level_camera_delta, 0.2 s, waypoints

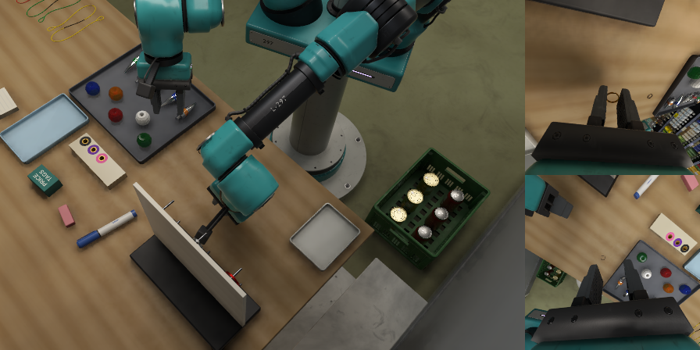R -154 767 572, -1 95 -32, -100 0 0, 36. L -41 909 423, -26 93 26, -64 -37 68, 19. Camera 972, 4 88 48, 100 -4 0

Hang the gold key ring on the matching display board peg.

R531507482492486497500 L515486500514501513481
